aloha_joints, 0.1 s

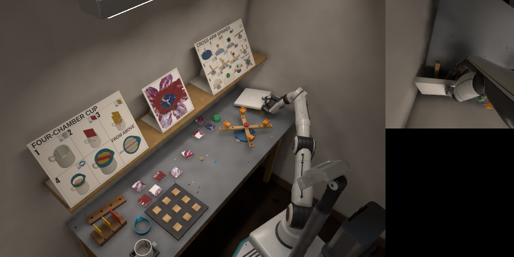R joints 44 60 33 21 79 105, 827 -475 882, 98 10 -14, -16 24 -96, 0, tips 22 63 174, 33 96 176, 8 49 108, -13 47 96, -28 49 86. Torso joints 313. Base. Camera -273 838 2202, 60 -39 -70, -55 -84 0
[0.764, 1.052, 0.582, 0.370, 1.386, 1.838, 0.00, 0.022, 0.063, 0.174, 0.033, 0.096, 0.176, 0.008, 0.049, 0.108, -0.013, 0.047, 0.096, -0.028, 0.049, 0.086, 0.313, 0.000, 0.000, 0.000]

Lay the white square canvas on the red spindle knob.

[0.783, 0.981, 0.714, 0.493, 1.332, 1.765, 0.00, 0.023, 0.073, 0.171, 0.032, 0.087, 0.174, 0.008, 0.049, 0.108, -0.013, 0.047, 0.095, -0.027, 0.049, 0.086, 0.313, 0.000, 0.000, 0.000]
